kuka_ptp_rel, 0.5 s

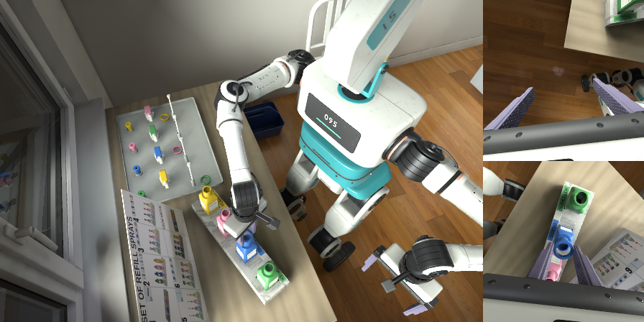R joints 103 -3 -102 64 -73 84 143, 500 54 211, 0 0 -100, 98 20 0, 43. L joints 114 94 -96 126 -80 106 -147, 300 410 253, 0 0 -100, 0 -100 0, 128. Torso joints 344. Base. Camera 717 356 1168, -32 -46 -83, -80 60 -2

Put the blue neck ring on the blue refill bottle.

R: PTP_REL {A1 -1.87, A2 0.25, A3 -1.21, A4 0.88, A5 -1.25, A6 -2.06, A7 0.49}
R: GRIP(32.9)
